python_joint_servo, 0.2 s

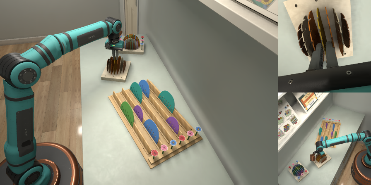R joints -49 18 77 0 85 -28, 572 590 118, 0 0 -100, -97 23 0, 8. Base. Camera 636 -415 792, 7 70 -71, 100 -8 2
arm.servo_j([-0.858, 0.314, 1.350, -0.003, 1.476, -0.480])
arm.gripper.move(0.008)
base.move(0.000, 0.000, 0.000)

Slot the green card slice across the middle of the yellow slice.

arm.servo_j([-0.855, 0.311, 1.295, -0.003, 1.533, -0.484])
arm.gripper.move(0.009)
